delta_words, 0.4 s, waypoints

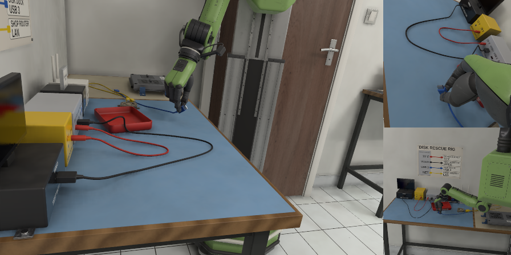R -12 217 812, 5 98 20, -51 20 -84, 0, tips 16 39 124, 17 58 125, 7 45 63, -11 43 56. Base. Camera 268, 3 33 95, 100 -10 0

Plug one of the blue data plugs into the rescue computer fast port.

R right 2 up 1 near 5 tipaway 7 cw 2 tipright 2 open 1t502516494i502484494m500500500r500500500 B500500500
